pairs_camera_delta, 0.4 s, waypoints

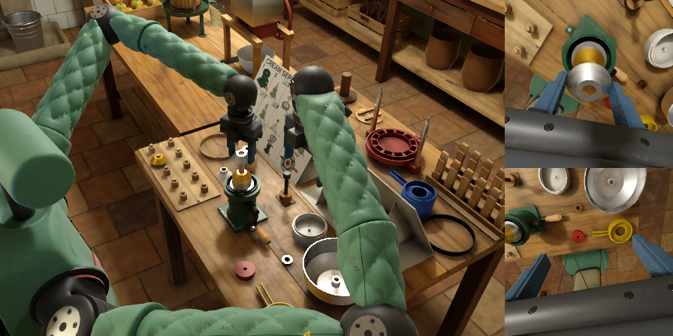R 120 -3 1113, 0 76 65, 55 54 -64, 110. L -31 -36 1384, 0 76 65, 83 36 -42, 56. Base. Camera 1112, 0 -76 -65

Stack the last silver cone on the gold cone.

R: position x=+0 y=+0 z=+0 rotation rx=+0.0 ry=+0.0 rz=+0.0 | L: position x=-1 y=+14 z=+12 grip=-6 | base forward=+0 left=+0 turn_left=+0.0
